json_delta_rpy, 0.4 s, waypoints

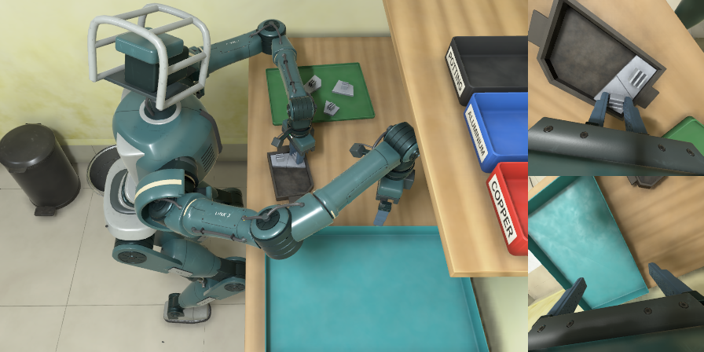R 531 -269 259, 0 0 -100, 35 94 0, 110. L 387 40 32, 0 -1 -100, -40 92 -1, 28. Base. Camera 210 -811 1183, 5 56 -82, 100 -9 0

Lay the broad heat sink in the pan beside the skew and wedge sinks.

{"right": {"position": {"x": 0.2, "y": -0.1, "z": 0.1}}, "left": {"position": {"x": 17.0, "y": 23.6, "z": 42.6}, "rotation": {"roll": 0.0, "pitch": -0.1, "yaw": -3.8}}, "base": {"forward": -0.1, "left": 0.0, "turn_left": 0.0}}
